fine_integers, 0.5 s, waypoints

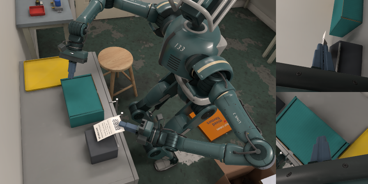R 560 -64 146, 29 42 -86, 83 -56 0, 0. L 408 232 123, 79 -61 -1, -1 1 -100, 0. Base. Camera 590 692 906, -29 -59 -76, -94 33 11
56033,-6407,14647,-24849,-13236,-6825,0,40786,23154,12309,-8259,16855,-16697,15,0,0,0

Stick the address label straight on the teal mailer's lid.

56043,-6421,14618,-24846,-13233,-6818,12,47209,3844,13107,-9118,17325,-16490,0,5,-13,1
